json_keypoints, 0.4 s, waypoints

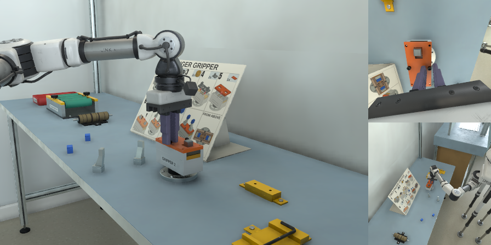R 701 95 902, 0 0 -100, -97 -24 0, 17. Base. Camera 263 -594 1141, 55 80 -24, 82 -57 0
{"arm": {"points": [700.5, 95.3, 1022.1, 718.5, 99.4, 902.1, 682.8, 90.6, 902.1]}, "base": [0.0, 0.0, 0.000]}

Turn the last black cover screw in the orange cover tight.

{"arm": {"points": [699.5, 95.2, 1022.0, 706.9, 112.3, 902.0, 692.9, 78.3, 901.9]}, "base": [0.1, 0.4, 0.000]}
